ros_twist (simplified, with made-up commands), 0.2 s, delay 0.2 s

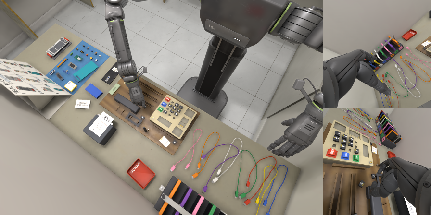R 500 -197 921, 0 0 -100, 58 82 0, 15, tips 14 20 91, 14 59 91, 5 36 62, -8 34 55, -18 32 50. L 424 331 1206, 0 0 -100, -100 0 0, 81, tips 13 10 103, 18 -89 104, 3 -90 105, -11 -90 102, -24 -88 86. Base. Camera 711 111 1738, -28 -23 -93, -58 81 -3

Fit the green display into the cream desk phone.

right_twist: {linear: {x: 0.002, y: -0.019, z: 0.010}, angular: {x: 0.01, y: 0.00, z: -0.15}}
right_gripper: {position: 0.017}
right_thumb: {thumb_x: -0.002, thumb_y: -0.013, thumb_z: 0.000}
right_index: {index_x: -0.001, index_y: 0.009, index_z: 0.000}
right_middle: {middle_x: 0.000, middle_y: 0.000, middle_z: 0.000}
right_ring: {ring_x: 0.000, ring_y: 0.000, ring_z: 0.000}
right_little: {little_x: 0.000, little_y: 0.000, little_z: 0.000}
left_twist: {linear: {x: 0.000, y: 0.000, z: 0.000}, angular: {x: 0.00, y: 0.00, z: 0.00}}
left_gripper: {position: 0.081}
left_thumb: {thumb_x: 0.000, thumb_y: 0.000, thumb_z: 0.000}
left_index: {index_x: 0.000, index_y: 0.000, index_z: 0.000}
left_middle: {middle_x: 0.000, middle_y: 0.000, middle_z: 0.000}
left_ring: {ring_x: 0.000, ring_y: 0.000, ring_z: 0.000}
left_little: {little_x: 0.000, little_y: 0.000, little_z: 0.000}
cmd_vel: {linear: {x: 0.000, y: 0.000}, angular: {z: 0.00}}
